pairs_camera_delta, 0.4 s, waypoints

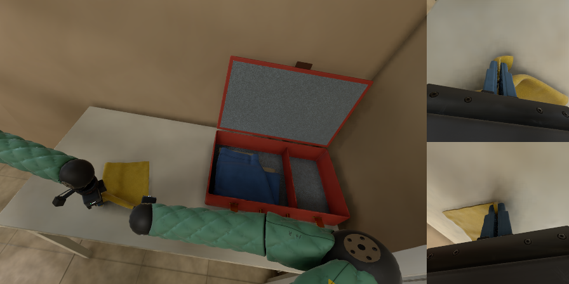R -261 264 750, -31 21 93, -15 95 -27, 3. L -438 229 744, -13 64 76, -52 -69 50, 5. Base. Camera 799, 12 -64 -76

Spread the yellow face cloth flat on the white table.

R: position x=+0 y=+0 z=+0 rotation rx=+0.1 ry=+0.0 rz=+0.0 grip=+1 | L: position x=+0 y=+0 z=-1 rotation rx=-0.1 ry=+0.3 rz=+0.4 grip=+41 | base forward=+0 left=+0 turn_left=+0.0
